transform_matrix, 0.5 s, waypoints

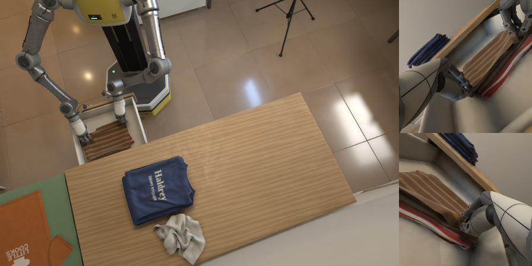R 671 -212 708, 23 6 -97, 89 38 24, 0, tips 17 40 134, 25 57 136, 7 56 136, -11 55 132. L 568 1 712, 23 6 -97, -97 -8 -23, 0, tips 17 -43 135, 25 -57 136, 6 -53 135, -11 -55 131. Base. Camera 1300 432 2459, -33 3 -94, 8 100 0
right matrix: -0.388 0.892 0.233 0.671 0.921 0.385 0.060 -0.212 -0.037 0.238 -0.971 0.708; gripper: 0.000; thumb: 0.017 0.040 0.134; index: 0.025 0.057 0.136; middle: 0.007 0.056 0.136; ring: -0.011 0.055 0.132
left matrix: 0.096 -0.969 0.226 0.568 -0.995 -0.083 0.063 0.001 -0.042 -0.231 -0.972 0.712; gripper: 0.000; thumb: 0.017 -0.043 0.135; index: 0.025 -0.057 0.136; middle: 0.006 -0.053 0.135; ring: -0.011 -0.055 0.131
base: 0.000 0.000 0.000

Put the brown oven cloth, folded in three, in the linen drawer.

right matrix: -0.388 0.892 0.233 0.664 0.921 0.385 0.060 -0.215 -0.036 0.238 -0.971 0.708; gripper: 0.017; thumb: 0.016 0.033 0.134; index: 0.024 0.069 0.135; middle: 0.007 0.068 0.135; ring: -0.011 0.069 0.132
left matrix: 0.086 -0.977 0.197 0.562 -0.996 -0.077 0.053 -0.001 -0.036 -0.201 -0.979 0.709; gripper: 0.014; thumb: 0.016 -0.035 0.134; index: 0.025 -0.066 0.135; middle: 0.006 -0.067 0.135; ring: -0.011 -0.068 0.131
